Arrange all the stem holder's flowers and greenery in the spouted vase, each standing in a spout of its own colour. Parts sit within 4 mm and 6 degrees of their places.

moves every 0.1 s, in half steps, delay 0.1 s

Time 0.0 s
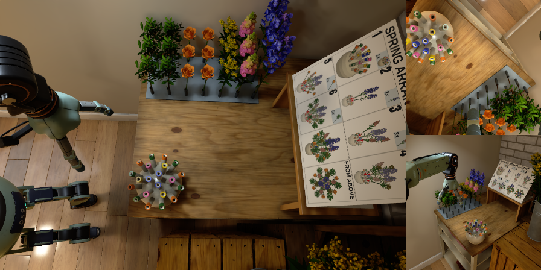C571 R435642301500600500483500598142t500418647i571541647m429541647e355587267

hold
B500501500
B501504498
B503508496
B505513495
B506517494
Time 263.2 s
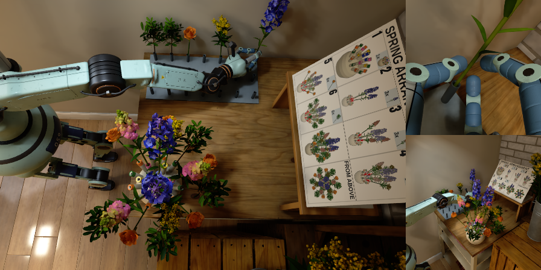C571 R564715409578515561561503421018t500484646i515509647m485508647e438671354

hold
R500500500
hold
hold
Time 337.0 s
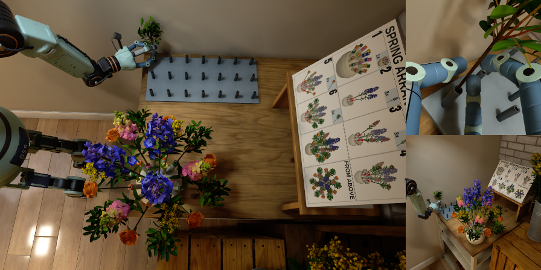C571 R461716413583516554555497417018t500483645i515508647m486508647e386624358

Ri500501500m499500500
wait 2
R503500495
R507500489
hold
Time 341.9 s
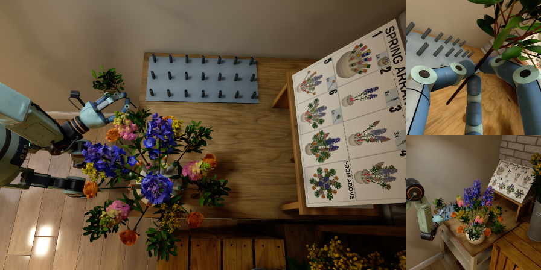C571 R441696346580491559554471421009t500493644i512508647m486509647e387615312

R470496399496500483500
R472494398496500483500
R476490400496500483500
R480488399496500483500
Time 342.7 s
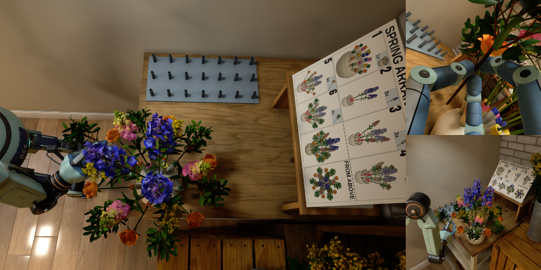C571 R434690302576476561546454424009t500493644i512508647m486509647e379621282

R518480428496500493500
R518488453498500494500
R516496476
R511500491
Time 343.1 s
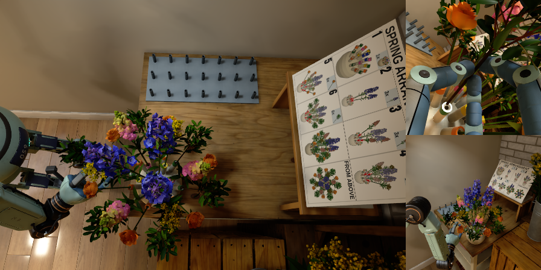C571 R438688291574474562545450426009t500493644i512508647m486509647e377622277

hold
hold
hold
R501500502
R504502502498502501500
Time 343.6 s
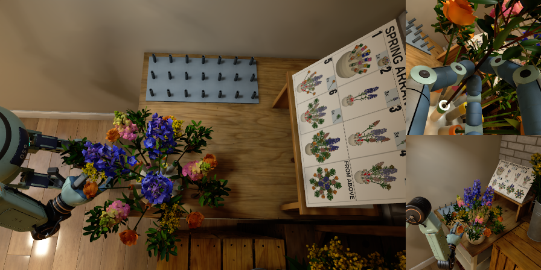C571 R438688291574474562544450425009t500493644i512508647m486509647e377622278

R505504503
R505504503498500501500
R506506500
R506508498
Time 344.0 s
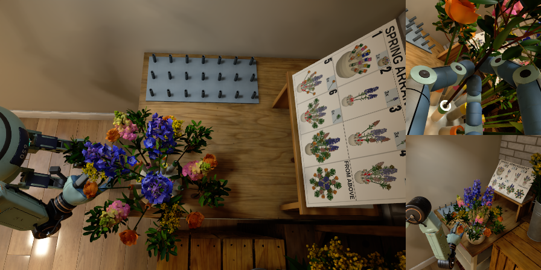C571 R439689292575475562544450426009t500493644i512508647m486509647e378622278

R506508498
R506508498
R506510498
R506510498
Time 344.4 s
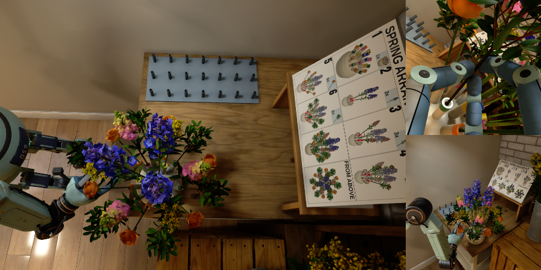C571 R441691291575475562544450426009t500493644i512508647m486509647e379624277

R506508498
R506508498
R507508499
R507510499
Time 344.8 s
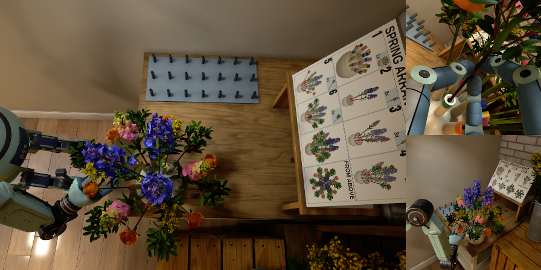C571 R442692291575475562544450426009t500493644i512508647m486509647e380626277

R506510498
R506508498
R506508498
R506508498
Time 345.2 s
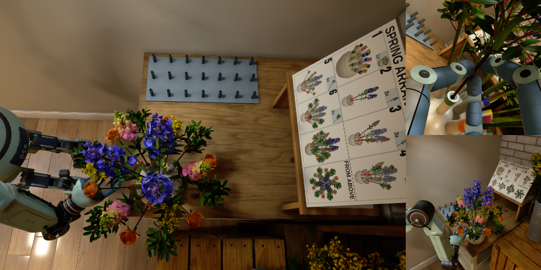C571 R443694290575475562544450426009t500493644i512508647m486509647e381628276

R506508498
R506508498
R506510498
R506508498
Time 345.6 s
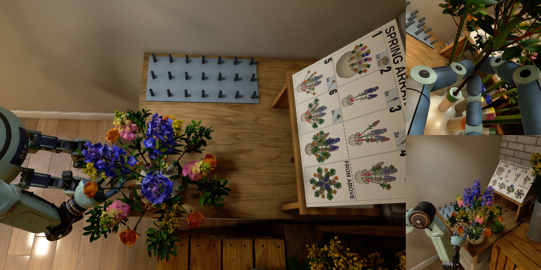C571 R445696290575475562545450426009t500493644i512508647m486509647e382630276

R507508499
R506508500
R506510498
R506510498
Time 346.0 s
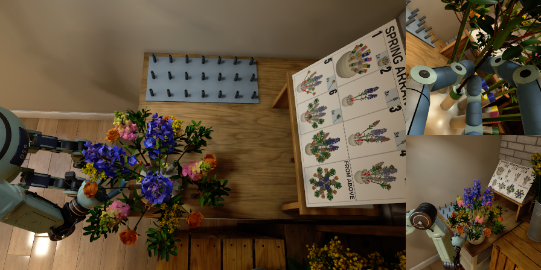C571 R446698289575475562545450426009t500493644i512508647m486509647e383632275

R506508498
R500498500
hold
hold
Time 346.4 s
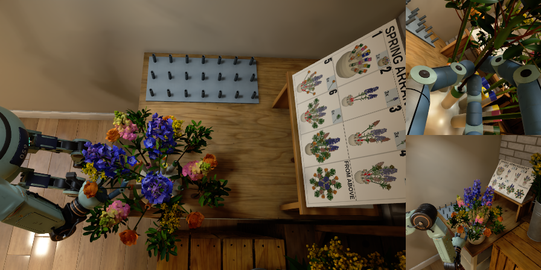C571 R446698289575475561544450426009t500493644i512508647m487509647e383632275

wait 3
Rt500505498i499497499m500499500
R502500499t500501500i500499500m500499500
Rt500498500i502501500m498501500
Rt500497500i503501500m497501500
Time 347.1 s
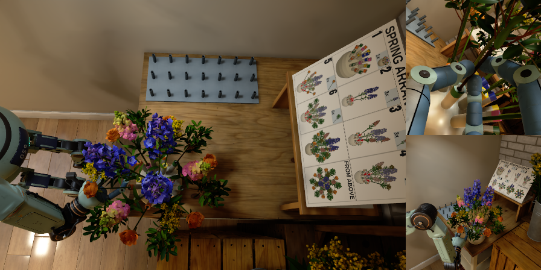C571 R446698289575475562544450426011t500492645i513509647m487509647e383632275

hold
hold
hold
hold
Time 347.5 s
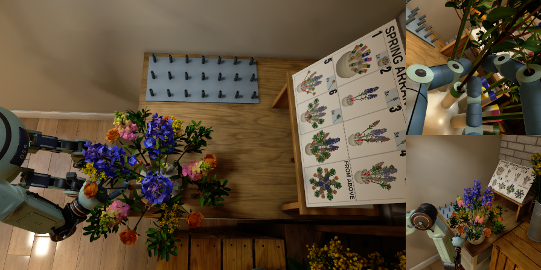C571 R446698289575475561544450426016t500489645i515510647m484510647e383632275

R491502492
R480506483i499500500
R472514476498500501500t500498500m501499500
R470524470497500503500t500497501i499499500
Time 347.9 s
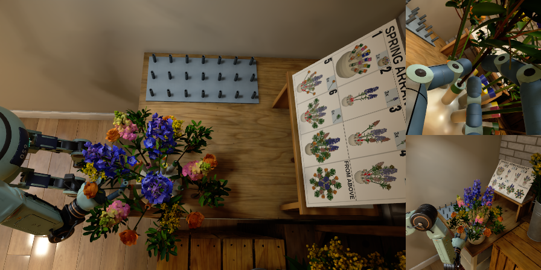C571 R444699287575475561544450426016t500489645i515510647m484510647e381633272

R475534467495500504500t500496501
R482538460495502504500t500496501m501499499
R493532451497502505500
R502524441
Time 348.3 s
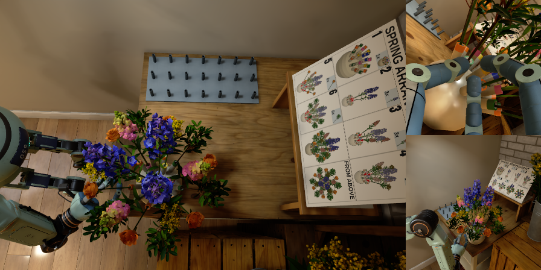C571 R439707279576479561545449427017t500485646i514509647m485509647e379638265

R506520435502500499500
R505518438505500496500
R501514452505500496500
R498510470503500495500
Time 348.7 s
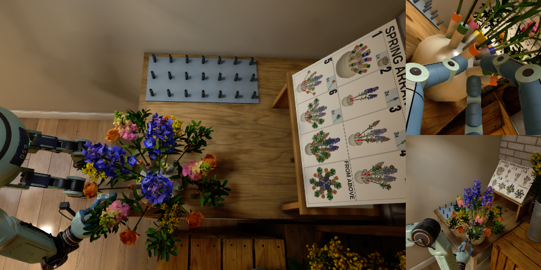C571 R440711265575477562545450426017t500484646i514509647m486509646e377647259

R497506484
hold
hold
hold
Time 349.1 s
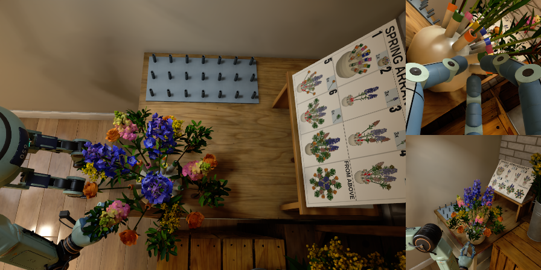C571 R440712262575475561544450426017t500484646i514509647m486509646e377649258

hold
hold
hold
hold
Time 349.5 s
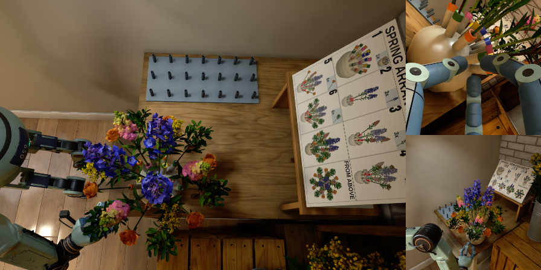C571 R440712262575475561544450426017t500484646i514509647m486509646e377649258

hold
hold
hold
hold
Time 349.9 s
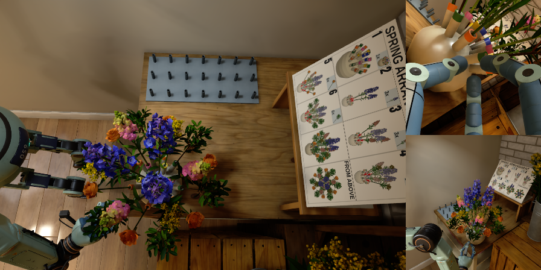C571 R440712262575475561544450426017t500484646i514509647m486509646e377649258

done
